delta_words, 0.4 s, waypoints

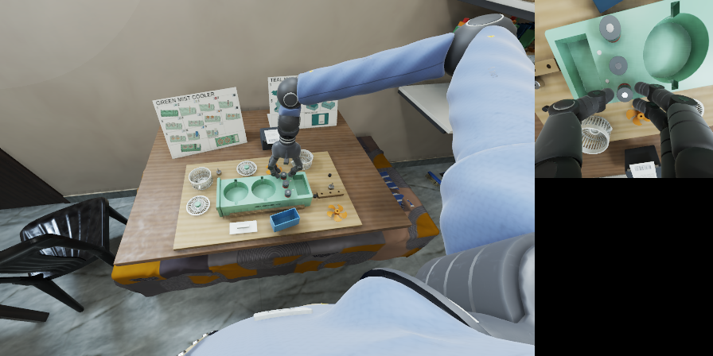R 72 671 593, 0 100 -1, -99 0 13, 32, tips 0 -28 176, 15 27 178, -15 26 178. Base. Head -18 50. Camera 1591, 0 77 64, 100 0 0

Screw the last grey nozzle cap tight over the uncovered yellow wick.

R down 6 tipaway 0 open 1t500500500i500500500m500500499 B500500500 E499500
